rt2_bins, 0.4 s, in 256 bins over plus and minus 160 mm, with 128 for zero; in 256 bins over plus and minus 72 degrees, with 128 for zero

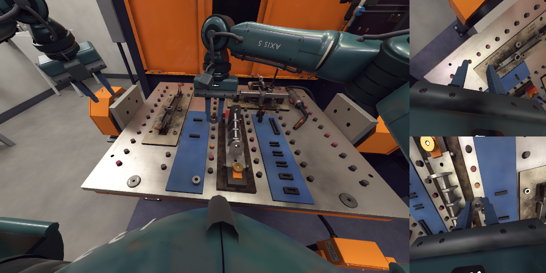R 455 9 124, -10 0 -100, 1 100 0, 23. L 457 341 186, 27 0 -96, 63 -76 18, 38. Base. Head 5 45. Camera 110 7 383, 70 6 -71, 9 -100 0

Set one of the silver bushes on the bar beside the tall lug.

0 178 90 159 128 128 128 255 128 128 128 128 128 128 167 128 128 128 128 128
